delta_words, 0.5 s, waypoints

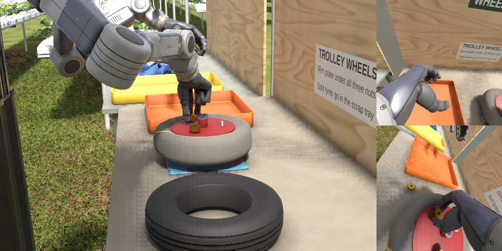R -6 348 1237, 0 100 -1, 34 1 94, 19, tips 17 30 124, 24 64 125, 5 64 124, -10 40 59, -21 40 54. L 6 218 1562, 30 73 -61, -92 6 -38, 63, tips 15 -8 124, 21 -86 125, 4 -86 125, -12 -87 122, -28 -89 109. Base. Camera 457, -1 29 96, 100 3 0

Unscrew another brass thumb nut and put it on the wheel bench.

R right 1 up 1 tipaway 1 ccw 52 close 15t499527489i498486495m500488495r500502497l500501499 L right 0 tipaway 0 open 1t500500500i500500500m500500500l500500500 B500500500
